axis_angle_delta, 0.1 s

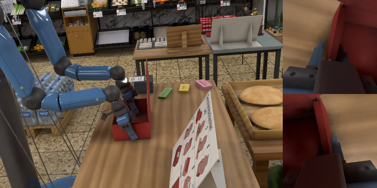R 551 -160 821, 32 1 -95, 3 -100 0, 13. L 544 90 822, 33 1 -95, 4 -100 0, 33. Base. Camera 722 -1315 1538, -9 91 -41, 99 6 -10

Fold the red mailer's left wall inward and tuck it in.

right position: 0.7 0.1 -0.1; rotation: 0.16 -0.89 0.42 1.1; gripper: 3.4
left position: 0.3 0.1 0.0; rotation: 0.09 -0.99 -0.12 1.0; gripper: 3.7
base: 0.0 0.0 0.0
